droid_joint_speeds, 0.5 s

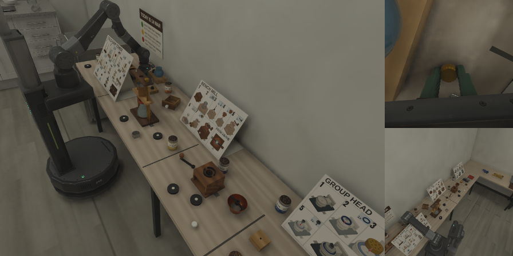R joints 0 63 77 0 40 69, 614 -66 15, 0 0 -100, -93 -36 0, 27. Torso joints 530. Base. Camera -330 -1575 982, 55 54 -64, 74 -67 7

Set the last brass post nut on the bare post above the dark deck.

[0.04, -0.30, 0.10, -0.03, 0.13, -0.12, 1.00, 0.000, 0.000, 0.000, 0.000]
